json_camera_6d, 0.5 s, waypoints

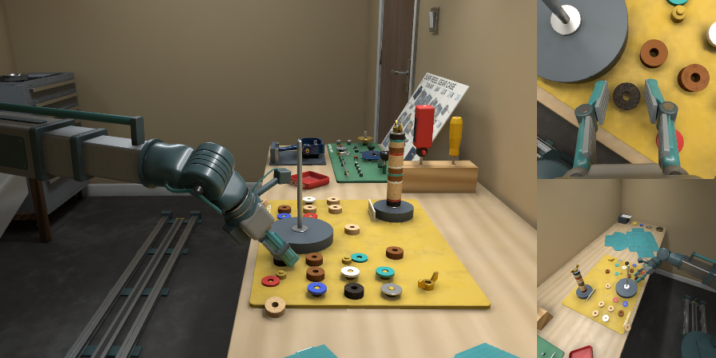R 25 136 874, 53 65 54, 52 25 -82, 42. Base. Camera 424, -3 -95 -30
{"arm": {"position": [0.025, 0.136, 0.874], "rotation": [0.667, -0.716, 0.206, 0.519, 0.249, -0.818], "gripper": 0.042}, "base": [0.000, 0.000, 0.000]}

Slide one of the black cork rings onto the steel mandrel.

{"arm": {"position": [0.025, 0.136, 0.874], "rotation": [0.667, -0.714, 0.211, 0.518, 0.242, -0.820], "gripper": 0.022}, "base": [0.000, 0.000, 0.000]}
